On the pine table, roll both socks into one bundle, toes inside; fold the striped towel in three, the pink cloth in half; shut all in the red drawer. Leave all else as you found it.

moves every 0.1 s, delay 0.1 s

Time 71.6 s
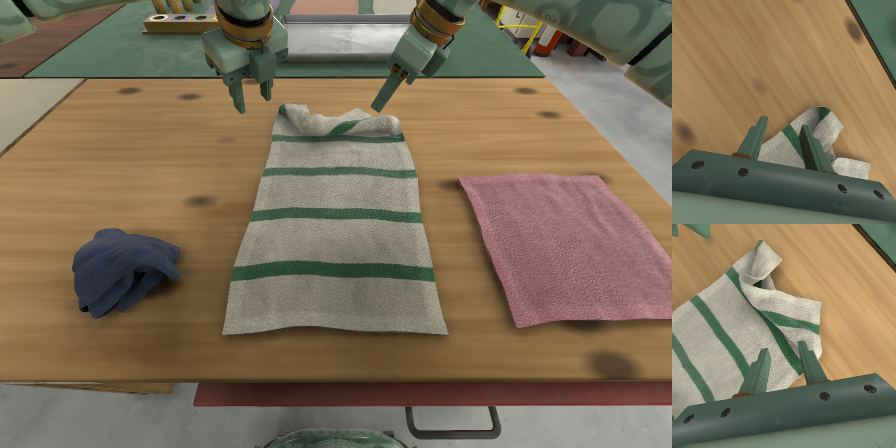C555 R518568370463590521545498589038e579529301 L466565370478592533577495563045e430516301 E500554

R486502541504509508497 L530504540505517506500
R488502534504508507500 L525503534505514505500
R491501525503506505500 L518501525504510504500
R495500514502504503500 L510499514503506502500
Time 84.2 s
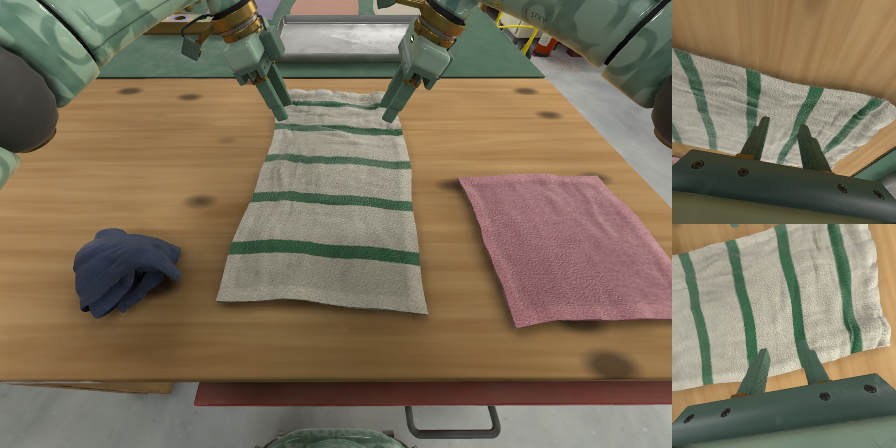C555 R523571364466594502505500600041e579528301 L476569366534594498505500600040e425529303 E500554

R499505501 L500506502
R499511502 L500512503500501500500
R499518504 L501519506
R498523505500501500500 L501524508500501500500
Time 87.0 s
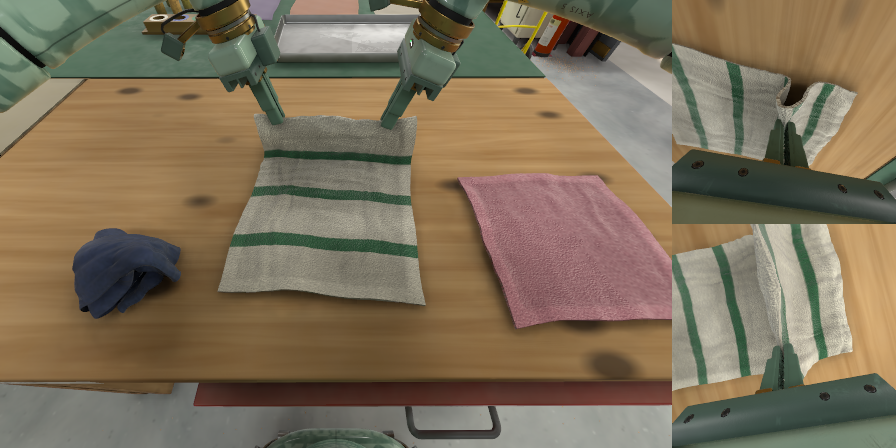C555 R521565344472596502507499600004e592519295 L475563348527596499508499600003e409527298 E500554

R497488451498500494500 L496487452500500506500
R497494450498499494500 L496493451500500507500
R498501449499499493500 L496500450499500506500
R498508450499500493500 L496507450499500506500
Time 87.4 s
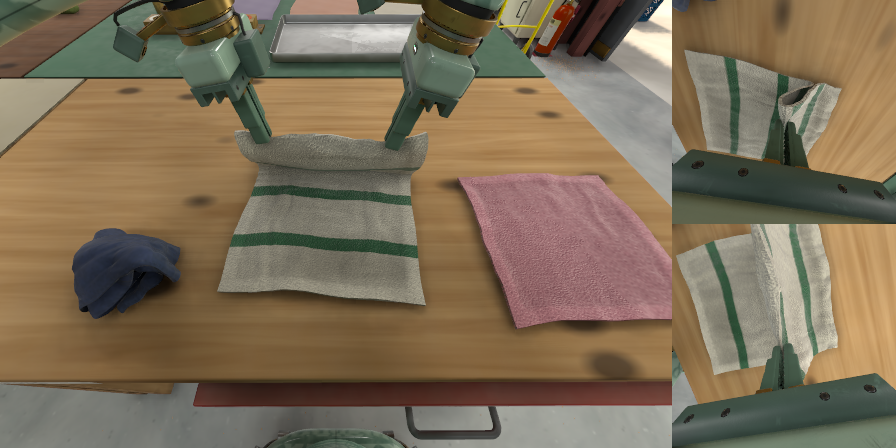C555 R519561323481598502506500600004e596511290 L474559327519598499508499600003e400524294 E500554

R498512451498500493500 L496511451500500507500e491506496
R498515453498500493500 L496514453500500507500
R498516455498500493500 L496516456499500507500
R498518459498500493500 L496517459499500506500
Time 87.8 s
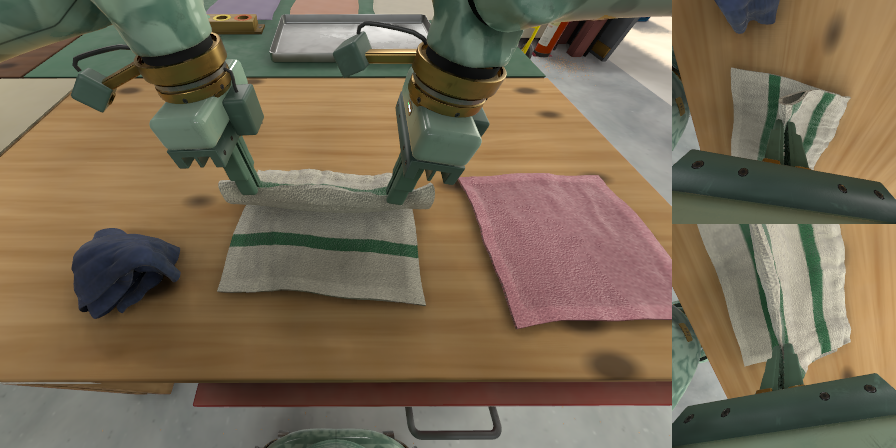C555 R518566302490600501507500600004e594506289 L472564306510600500508499600003e397526292 E500554

R499520463499500494500 L497519463500500506500
R499522468499500495500 L497521469500500505500
R500523473499500495500 L497522474500500504500
R500523478 L497523478499500503500
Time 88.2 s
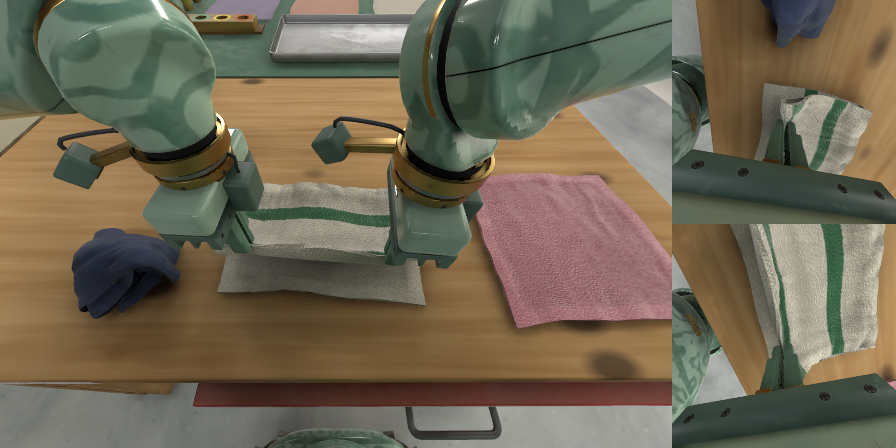C555 R517575287498600500507500600004e588505292 L471573291503600500508499600003e398531293 E500554

R500522482 L498522482
R501518487499500499500 L499517487500500502500
R501513491 L498512491
R501507495 L498506495
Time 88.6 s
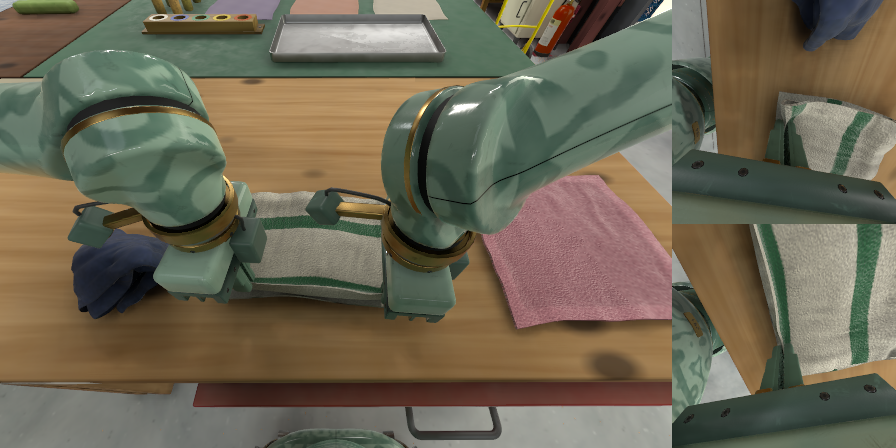C555 R516583281499600500507500600004e585508294 L471581285501600500508500600003e399535294 E500554

hold
hold
L499501499
R502502498499500498517 L499501499499500501517
R502501496 L499500497
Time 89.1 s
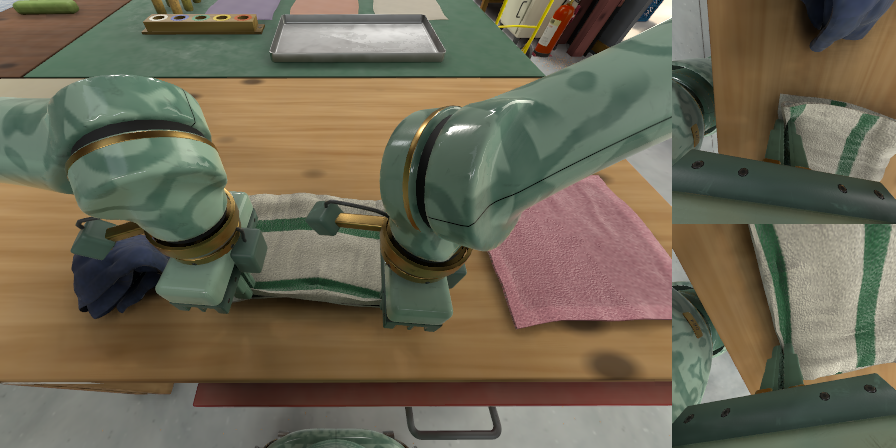C555 R516584280499600500507500600004e585508294 L471582284501600500508500600003e399535294 E500554

R501498495499500499531 L498497496500500501531
R500487495 L500486496
R502476498 L500475498
R509469510500499502500 L495469509499499498500
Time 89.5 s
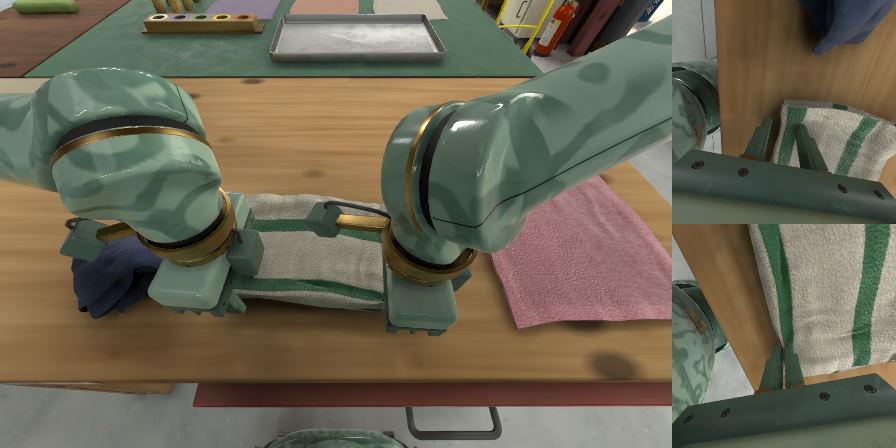C555 R517580278500600500507500600033e586504292 L470578282500600500508500600034e399532294 E500554

R517467523500498505500 L490468520499498495500
R523472532500498507500 L486473528499498493500
R527479537500498507500 L483479533500498493500
R528482539501498507500 L482482535500497493500
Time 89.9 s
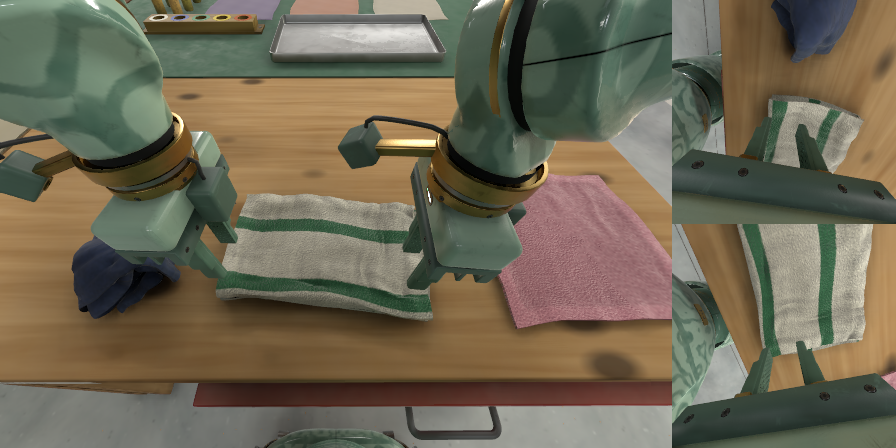C555 R525567289492600499504501600035e604507283 L465565292508600499506500600034e389527286 E500554

R528482540501498508500 L483483534500497492500
R529482540501499508500 L483483533500498492500
R528483537501499507500 L484483532500498493500
R523486531501498506500 L487486527500498494500
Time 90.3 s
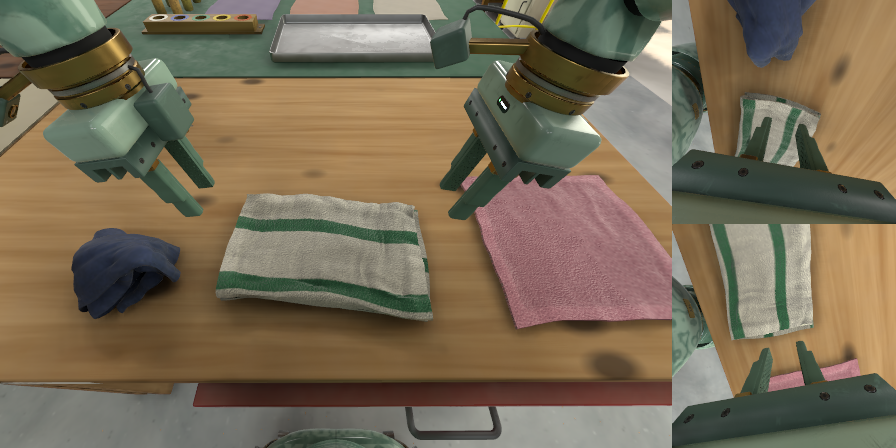C555 R538559307479598499501501600035e615514276 L457557308520598499502501600034e382527280 E500554

R516490522501499504500 L490490519500498496500
R508494511501500502500 L494495510501499498500
hold
hold
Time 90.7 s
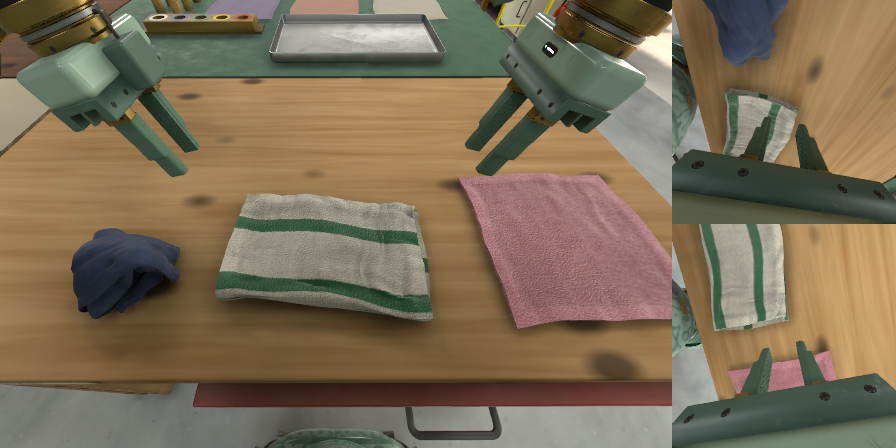C555 R544556315474597499500501600035e617516275 L454554315526597500500500600034e382527279 E500554

hold
R500500500
B498497500
B495492500
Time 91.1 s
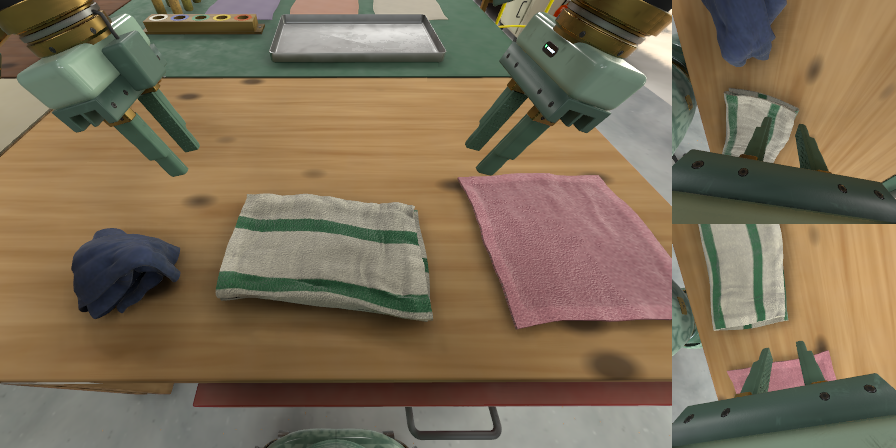C555 R544556315474597499500501600035e617516274 L454554315526597500500500600034e382526279 E500554

B491486500
B487481500
B483475501
B480470501
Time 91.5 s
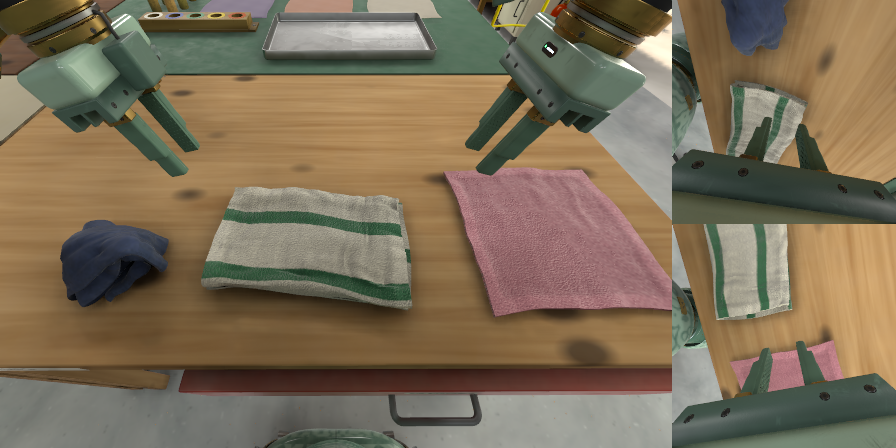C555 R544556315474597499500501600035e617516275 L454554315526597500500500600034e382526279 E500554

B478466500
B475462500
B472459501
B470456501
